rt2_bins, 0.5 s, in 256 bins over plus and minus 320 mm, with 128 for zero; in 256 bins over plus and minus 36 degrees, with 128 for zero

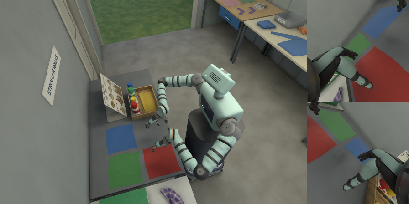R 482 -99 132, 1 -1 -100, 100 1 1, 81, tips 13 -10 103, 18 89 104, 3 90 106. L 480 98 130, 1 0 -100, -100 -1 -1, 81, tips 12 11 103, 18 -89 104, 3 -89 105. Base. Camera 587 651 1356, -11 -63 -77, -97 25 -7

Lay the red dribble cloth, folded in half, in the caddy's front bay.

0 128 128 128 128 128 128 0 128 128 128 128 128 128 128 128 128 128 128 128 128 128 128 0 128 128 128 128 128 128 128 128 128 130 171 129
